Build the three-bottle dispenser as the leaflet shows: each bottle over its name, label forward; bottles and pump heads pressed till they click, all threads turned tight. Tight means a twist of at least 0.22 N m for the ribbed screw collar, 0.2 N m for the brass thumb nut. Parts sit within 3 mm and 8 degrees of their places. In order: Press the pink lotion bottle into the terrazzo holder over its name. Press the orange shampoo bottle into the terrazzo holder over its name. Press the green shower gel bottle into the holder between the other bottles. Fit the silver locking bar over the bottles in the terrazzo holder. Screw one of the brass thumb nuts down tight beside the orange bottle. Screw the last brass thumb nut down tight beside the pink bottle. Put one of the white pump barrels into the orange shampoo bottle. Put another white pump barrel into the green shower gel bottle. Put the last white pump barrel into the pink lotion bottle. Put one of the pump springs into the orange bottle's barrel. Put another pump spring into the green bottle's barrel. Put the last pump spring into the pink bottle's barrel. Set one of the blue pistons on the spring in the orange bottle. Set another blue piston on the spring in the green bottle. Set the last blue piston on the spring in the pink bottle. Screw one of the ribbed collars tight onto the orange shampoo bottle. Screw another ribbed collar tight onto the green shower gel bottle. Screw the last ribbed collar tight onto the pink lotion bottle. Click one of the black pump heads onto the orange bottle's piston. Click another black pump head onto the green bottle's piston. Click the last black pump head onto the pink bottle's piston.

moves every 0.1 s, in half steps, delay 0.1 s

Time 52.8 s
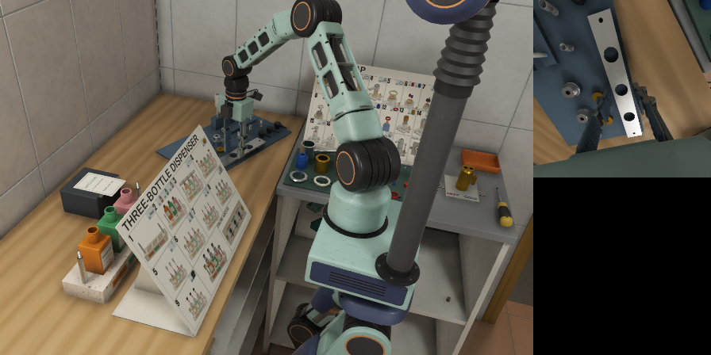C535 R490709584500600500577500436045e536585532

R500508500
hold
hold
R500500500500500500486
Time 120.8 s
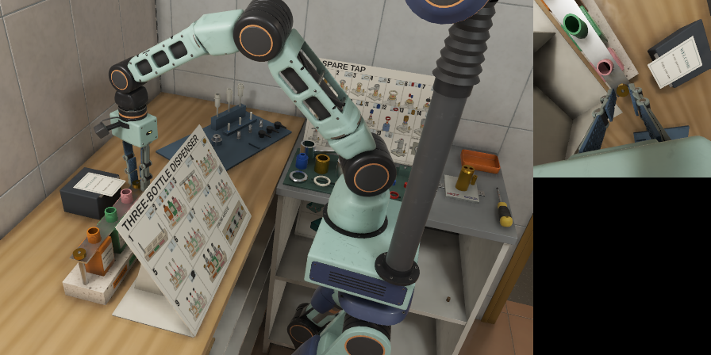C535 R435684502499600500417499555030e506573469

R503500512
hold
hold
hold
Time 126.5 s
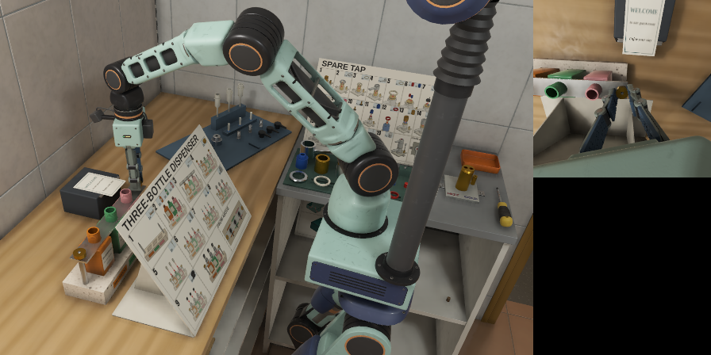C535 R432684501501600500493500600023e501577462

R503500503501578502500
R504500505500560500500
hold
R502500504
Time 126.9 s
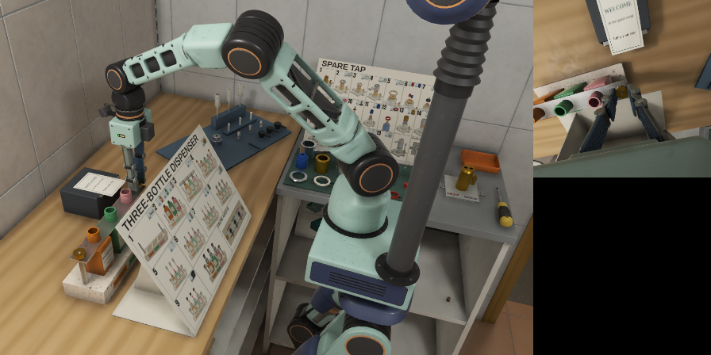C535 R433684501500600500528500596024e501578459

hold
R502500504502504499512
hold
hold
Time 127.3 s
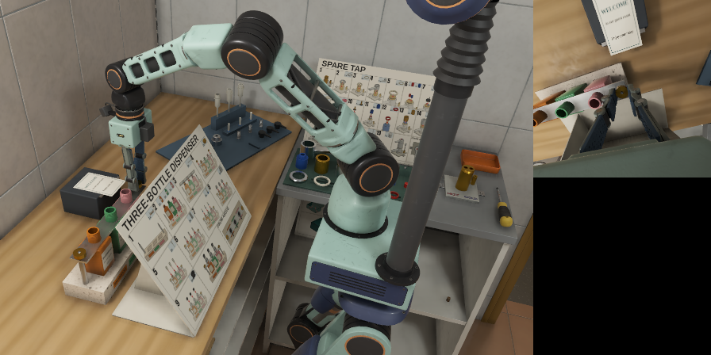C535 R433684502500600500531500595031e501578459

hold
hold
hold
hold
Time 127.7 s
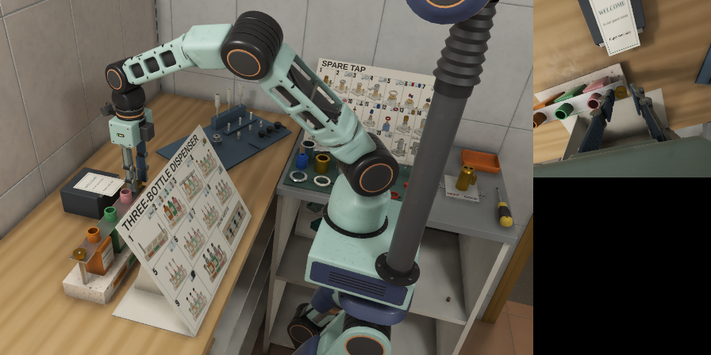C535 R433684502500600500532500595036e501578459

R500486500
R502470504
R506456519501502502500
R513450540502504504500
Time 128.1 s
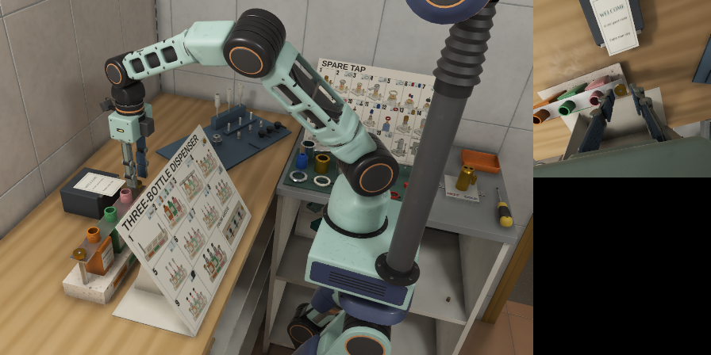C535 R433680502500600500532500595036e502577459

R522464573501508506500
R530484600501514506500
R535496618503516507500
R537498621504516509500
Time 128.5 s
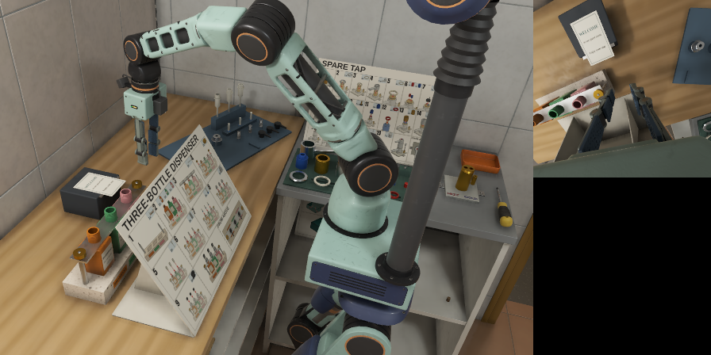C535 R438673520496600502539500592036e505573465

R539496622506516508500
R539496622505516507497
R537498623506516508497
R538498625506516508500
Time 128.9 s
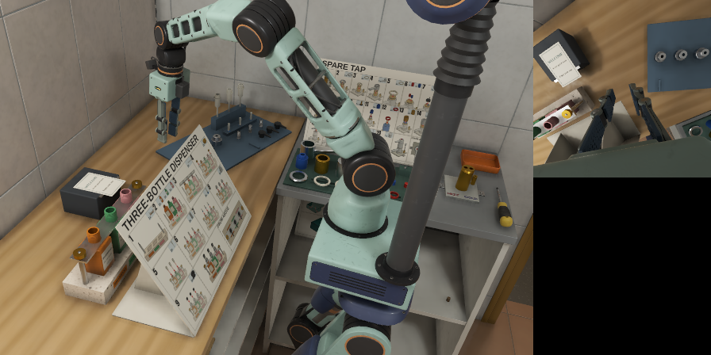C535 R448673550489599506551500586033e505574479

R537496623506516508500
R537498621506518508500
R538496621508518508500
R538496621508516508500
